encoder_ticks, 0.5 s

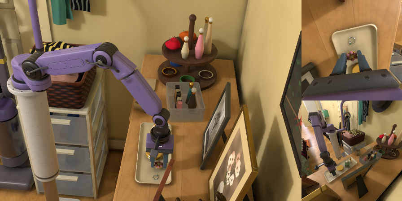R joints 49 -34 64 76 0 40 -107, 537 -224 38, 0 0 -100, -100 -3 0, 35. Camera 575 -1202 1062, -6 80 -60, 100 9 2
2604,1665,2776,2916,2044,2500,835,35

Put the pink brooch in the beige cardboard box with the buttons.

2602,1567,2610,3065,2048,2520,1039,30
